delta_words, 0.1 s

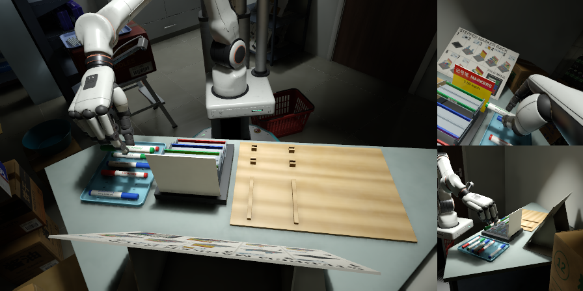R -264 451 496, 22 94 -25, -14 -23 -96, 1, tips 22 50 176, 22 82 178, 9 62 95, -14 58 84, -30 58 76. Base. Camera 593, -5 69 72, 100 7 0

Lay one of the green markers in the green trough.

R right 63 up 12 near 4 tipnear 6 ccw 1 close 1t500506498i500495499m500500497r499501498l500501498 B500500500
